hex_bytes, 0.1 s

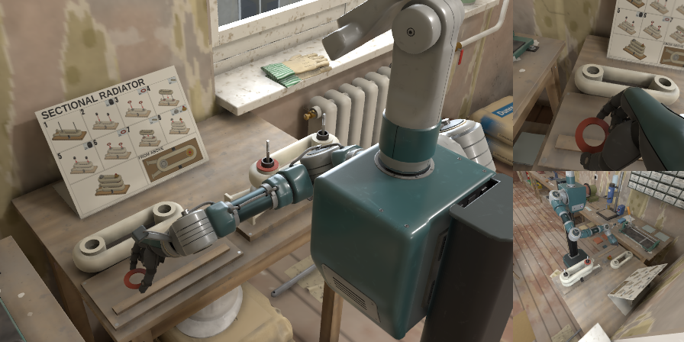R -270 883 830, -41 88 -22, -47 0 88, 35, tips 15 10 124, 14 77 125, 7 44 68, -10 40 61, -21 40 55. Base. Camera 941, -1 59 81, 100 1 0

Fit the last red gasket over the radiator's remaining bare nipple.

74985D7157E980382BC93800800800800800800800800800800800800800800800800800800
